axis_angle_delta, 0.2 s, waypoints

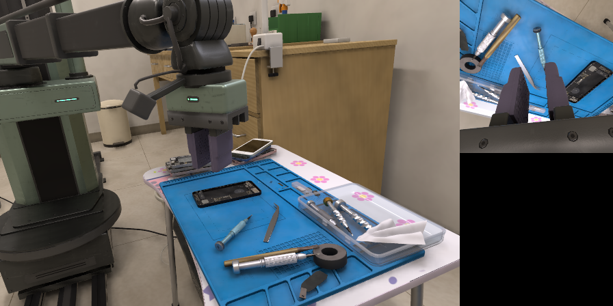R 781 358 156, 0 0 -100, -81 -59 0, 21. Camera 1170 236 303, -88 34 -33, 38 92 -7

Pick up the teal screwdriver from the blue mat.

position: 0.0 0.0 -2.8
